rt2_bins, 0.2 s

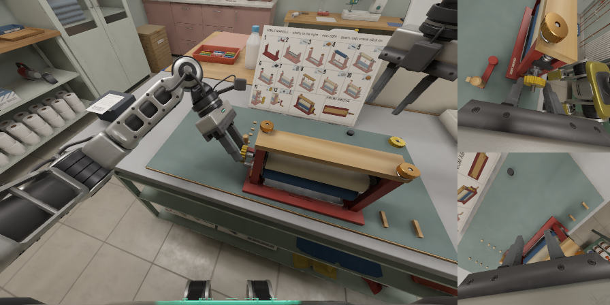R 420 -330 1115, 0 0 -100, -82 -57 0, 42. L 388 -28 996, -38 -56 -74, -92 30 26, 40. Base. Head 0 50. Camera 117 0 1312, 64 0 -77, 0 -100 0

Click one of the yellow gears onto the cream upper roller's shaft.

0 128 128 128 128 128 128 158 124 117 128 128 128 128 184 128 128 128 128 128
